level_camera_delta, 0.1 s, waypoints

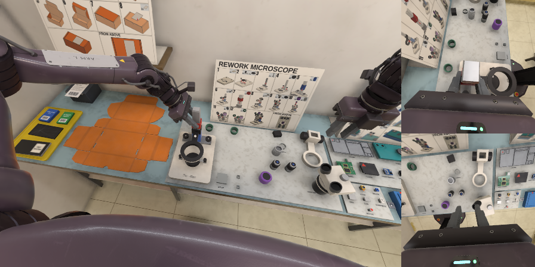R 410 407 285, 0 100 0, 99 0 -17, 31. L -18 515 414, 57 82 -9, -16 0 -99, 30. Base. Camera 672, 0 82 57, 100 0 0

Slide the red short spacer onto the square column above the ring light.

R501499499501500499500 L500510500500500500489 B500500500
